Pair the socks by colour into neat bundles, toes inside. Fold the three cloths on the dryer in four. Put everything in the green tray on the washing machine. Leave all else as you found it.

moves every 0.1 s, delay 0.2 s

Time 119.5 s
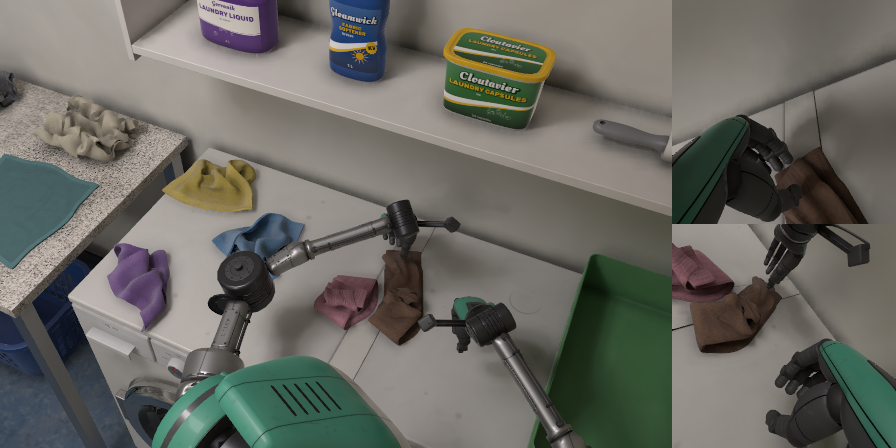C547 R563786438500600500502500600026t515526624i521567625m504567625r488568621l472570609e597757337 L543798507499600497493497400022t515471624i521434625m504434625r488433622l472431609e460765456

L503508505498500500500t499508502i500497501m500498501
L502507503
L501506502499500500500
hold
hold
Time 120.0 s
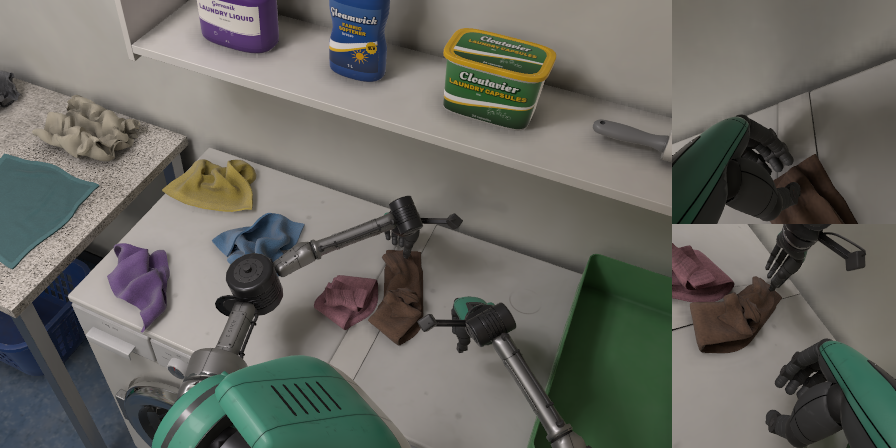C547 R563786438500600500502500600026t515526624i521567625m504567625r488568621l472570609e597757337 L545801510499600494493494400021t515471624i521435625m504434625r488434622l472431609e464766456

L500499499
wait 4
L500501500
L500505500
L500508500
L500509499
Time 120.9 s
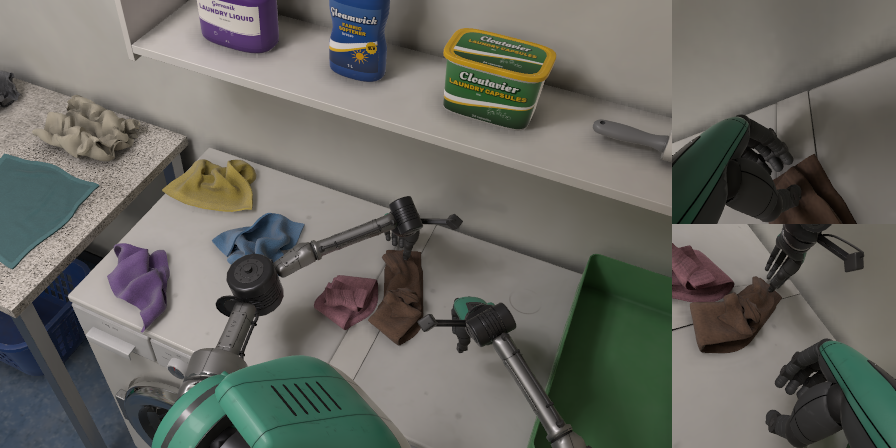C547 R563786438500600500502500600026t515526624i521567625m504567625r488568621l472570609e597757337 L545802510499600494493494400023t515472624i521434625m504434625r488434622l472431609e464766456

L500508499
L499507499
hold
L500506500
L500505500
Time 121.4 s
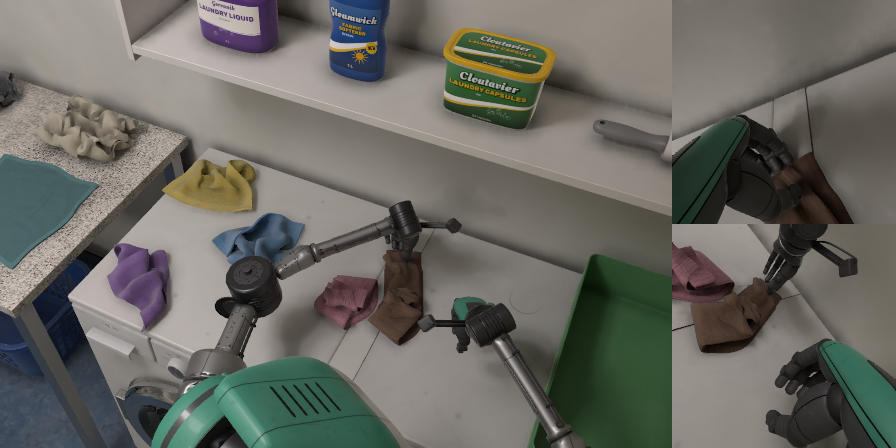C547 R563786437500600500502500600026t515526624i521567625m504567625r488568621l472570609e597757337 L545805510500600494493494400022t515472624i521434625m504434625r488434622l472431609e464768456

hold
L500504500
Li500501501
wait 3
Lt500496501i500506500m500505500r500505500l500505500
Lt500495500i500507500
Lt500494500i500508499m500506500r500505500l501506500
Lt500493499i500508499m500506499r500505500l501506500
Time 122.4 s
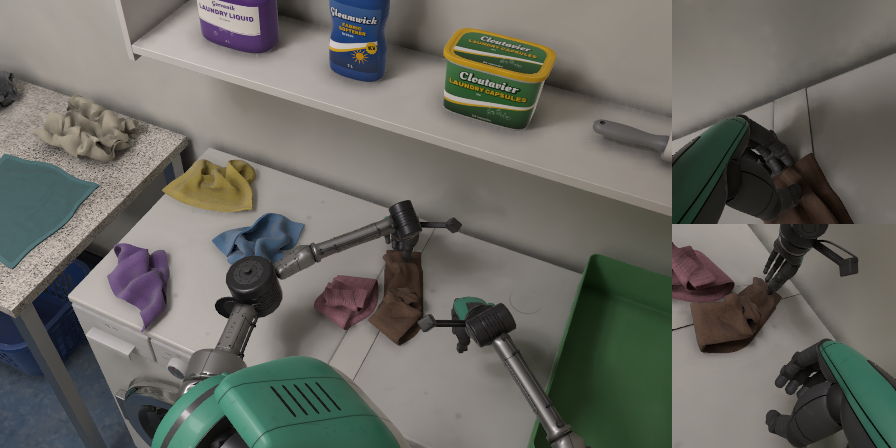C547 R563786437500600500502500600026t515526624i521567625m504567625r488568621l472570609e597757337 L545804510499600494493494400019t515471625i521437626m504437626r488436622l472434609e464768456

L499504501t500496500i500507500m500506500r500505500l500506500
Lt501499500i500506500m500505500r500505500l500506500
Li500507499m500505500r500505500l500506500
Li500506498m500506499r500505500l500506500
Lm500506500r500505500l500506500
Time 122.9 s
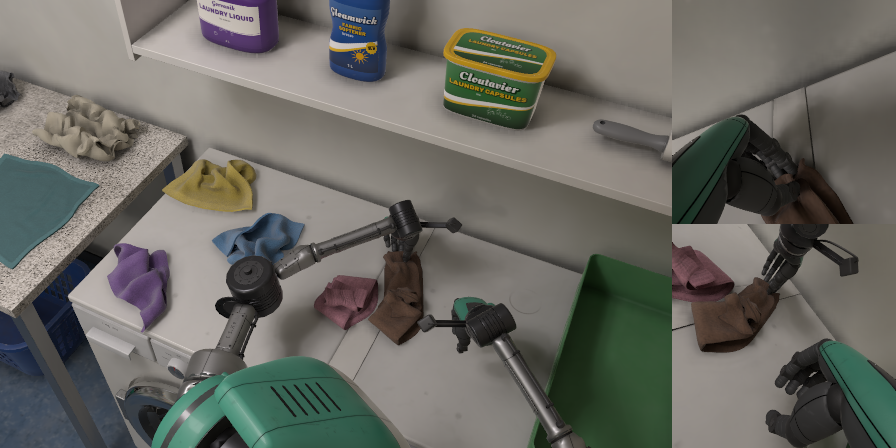C547 R563786437500600500502500600026t515526624i521567625m504567625r488568621l472570609e597757337 L545804510499600494493494400007t515469625i521448626m504445626r488444622l472443610e464768456

Lm500505500r500506500l500505500
Lt500493498i500499500m500501499r500505500
Lt502478493i499507497m500504497
Lt504465485i498515493m501507495
L500504501t505461480i498519491m501509495
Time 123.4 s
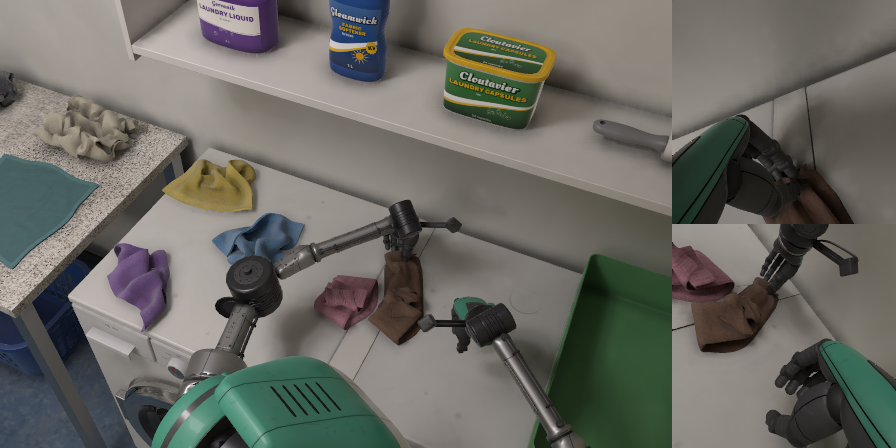C547 R563786437500600500502500600026t515526624i521567625m504567625r488568621l472570609e597757337 L544804510499600494493494400001t515467625i521452624m504451625r488452622l472451610e464768456

hold
Li497521489m500509495
Lt506465481m500510495
Lt506465481
L500504500t506464481m499511495
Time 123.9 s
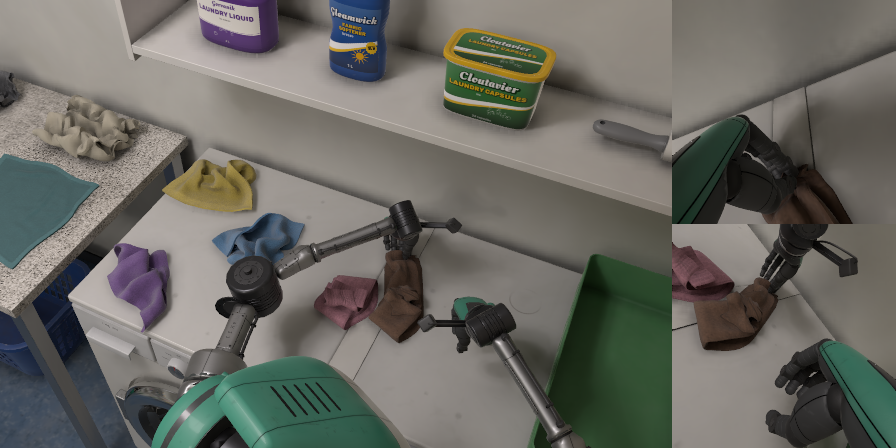C547 R563786437500600500502500600026t515526624i521567625m504567625r488568621l472570609e597757337 L545805510499600494493494400000t514461623i521452625m506451624r488453622l472451610e464768456

hold
hold
hold
L500502500
L500500498501501500500
L499496496
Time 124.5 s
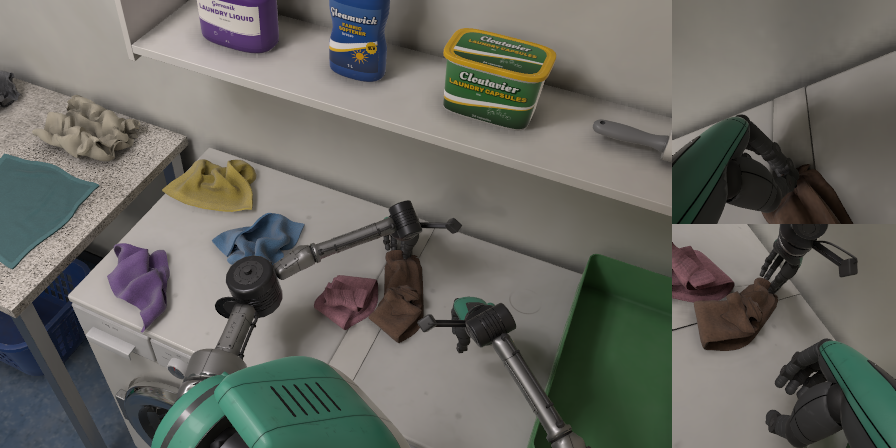C547 R563786437500600500502500600026t515526624i521567625m504567625r488568621l472570609e597757337 L545805510499600494493494400000t515460623i521456623m508450625r488453622l472451610e464768456

L499492494502501499500
L499488492502501499500
L499486491503502500500
L499486492
L499488493502501500500
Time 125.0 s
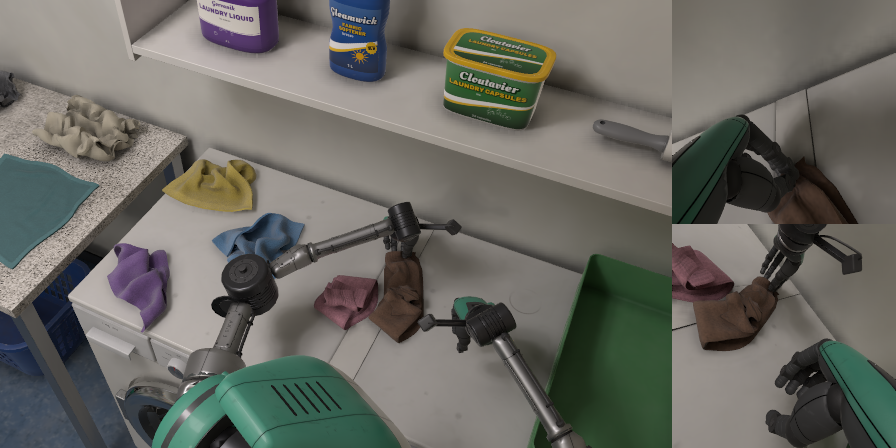C547 R563786438500600500502500600026t515526624i521567625m504567625r488568621l472570609e597757337 L544800507500600497490497401000t514459623i521455624m508450626r488453622l472451610e461767456

L499491495
L500494496501501500500
L500496498
hold
hold
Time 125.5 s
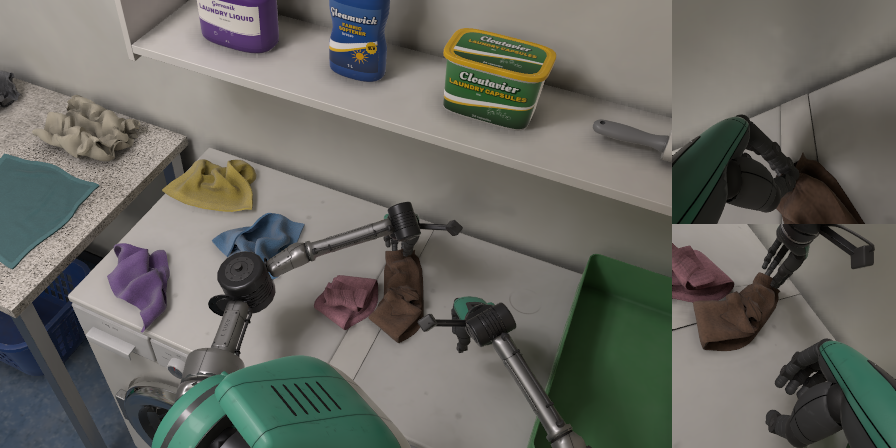C547 R563786438500600500502500600026t515526624i521567625m504567625r488568621l472570609e597757337 L544797505500600499489499401000t514459623i521455624m508450626r488453622l472451610e460766456

hold
R501499498 L500498498
R502499496 L500495495
R503498493500501500500 L500490491501501499500
R504497490500502500500 L499487488501502499500
R505496488500502500500e503495488 L498485485500503500500
R506496486499502500500 L499485483500503500500
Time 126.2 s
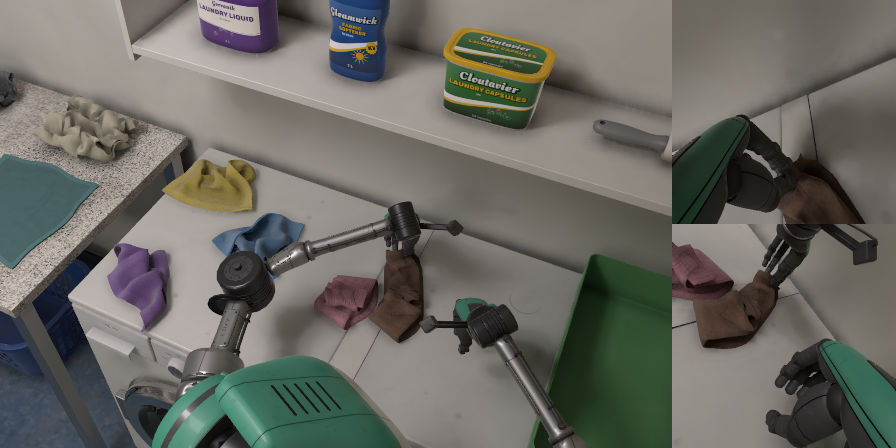C547 R564785436500600500503500600026t515526624i521567625m504567625r488568621l472570609e597757336 L544794503500600500488500401000t514459623i521455624m508450626r488453622l472451610e460765457

R505496485499502500500 L499485481500503500500
R505496485500503500500 L498487481500503500500
R505496485500503500500 L498488480500504500500
R505496485500503500500 L498490479500504500500e494494500
R504496485500503500500 L498490478500504500500
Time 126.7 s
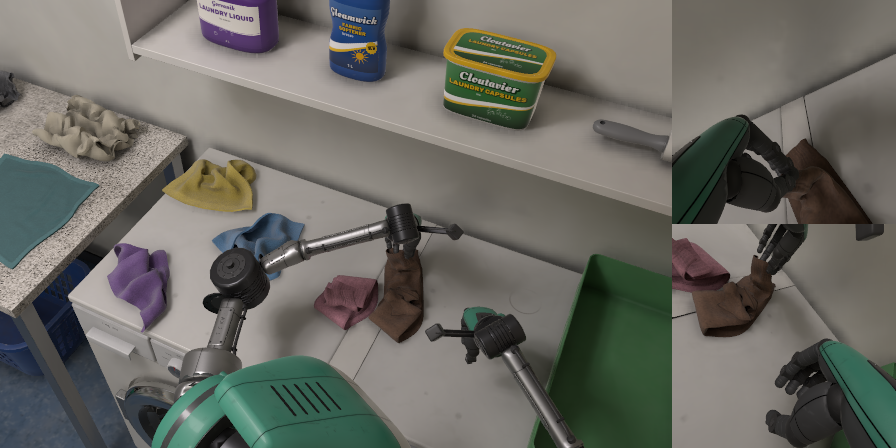C547 R567784430500600500507500600026t515526624i521567625m504567625r488568621l472570609e599755329 L544787495501600500483501401000t514459623i521455624m508450626r488453622l472451610e457763457

R503495484500503500500 L497491478500505500500
R503495484500503500500 L496493478500505501500
R502495485499503500500 L496495477499505501500
R502496486499503501500 L495498478499505500500
R502496487500503500500 L494501478500506500500
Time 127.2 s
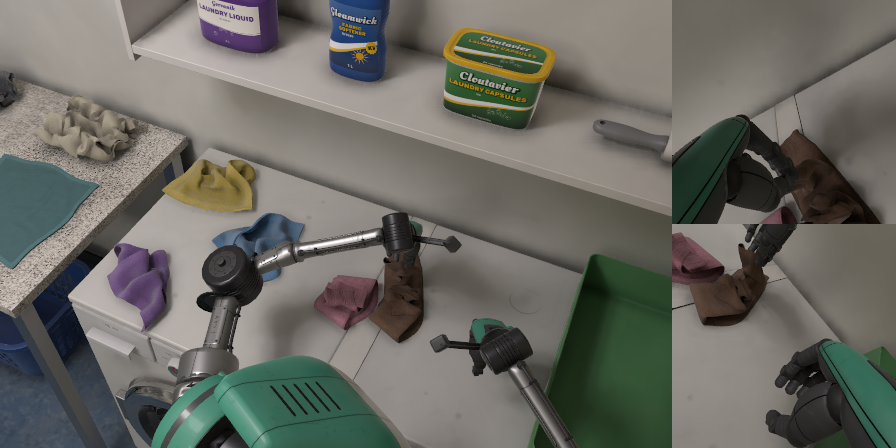C547 R569782422500600500512500599026t515526624i521567625m504567625r488568621l472570609e600755322 L542783484501600501476501403000t514459623i521455624m508450626r488453622l472451610e454761457

R501496487500503500500 L493505478500506500500
R500495488500503500500 L493506478500506500500
R500496489500503500500 L492509479500506500500
R501496490500503500500 L492510480500507500500e488501500
R501496491500503500500 L492512481499507500500
